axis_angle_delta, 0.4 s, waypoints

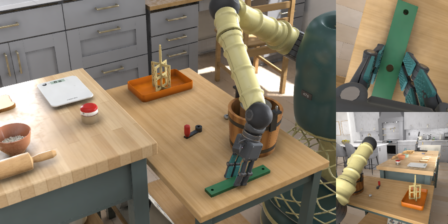R 730 225 26, 32 -1 -95, 0 -100 1, 40. Camera 1530 1201 1010, -42 -76 -50, -87 50 -2

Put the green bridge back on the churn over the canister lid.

position: 0.0 0.0 1.2; rotation: 0.00 0.68 0.73 0.7; gripper: 3.0
